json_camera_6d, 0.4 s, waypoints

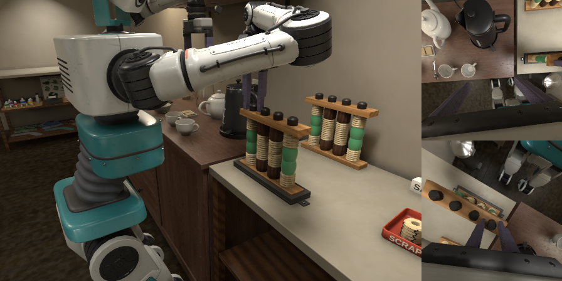R 132 -106 859, 2 93 37, -77 -22 60, 37. L -45 -272 1037, 2 93 37, 56 29 -78, 128. Base. Camera 443, -2 -93 -37
{"right": {"position": [0.132, -0.106, 0.859], "rotation": [-0.642, 0.294, -0.708, -0.767, -0.222, 0.603], "gripper": 0.037}, "left": {"position": [-0.045, -0.272, 1.037], "rotation": [0.830, -0.223, 0.511, 0.557, 0.295, -0.776], "gripper": 0.128}, "base": [0.000, 0.000, 0.000]}

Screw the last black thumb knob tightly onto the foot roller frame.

{"right": {"position": [0.132, -0.106, 0.860], "rotation": [-0.403, 0.343, -0.848, -0.915, -0.131, 0.382], "gripper": 0.000}, "left": {"position": [-0.045, -0.273, 1.038], "rotation": [0.830, -0.223, 0.511, 0.557, 0.295, -0.776], "gripper": 0.128}, "base": [0.000, 0.000, 0.000]}
